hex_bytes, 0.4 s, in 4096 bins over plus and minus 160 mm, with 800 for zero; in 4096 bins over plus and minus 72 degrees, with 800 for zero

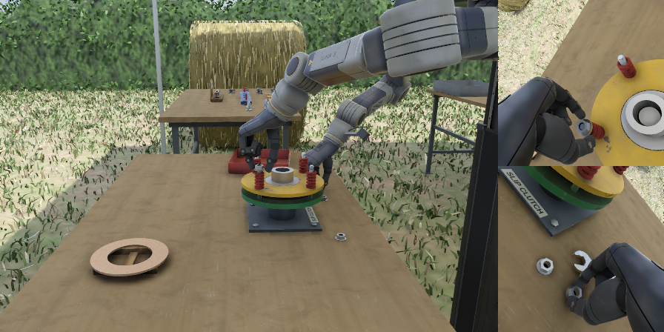R 193 409 1171, 0 100 0, -93 0 -37, 4, tips 16 33 124, 17 60 126, 6 45 63, -10 43 56, -22 42 51. L 24 270 933, 0 100 -1, 86 -1 -51, 14, tips 15 -26 124, 15 -68 125, 6 -43 74, -10 -40 66, -21 -40 59. Base. Camera 424, 0 28 96, 100 1 0

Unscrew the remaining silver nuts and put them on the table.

800800800800800800FFF8008008008008008008008008008008008008008008007F78008037F87F7B09DAF800800800800800800800800800800800800800800800800800800
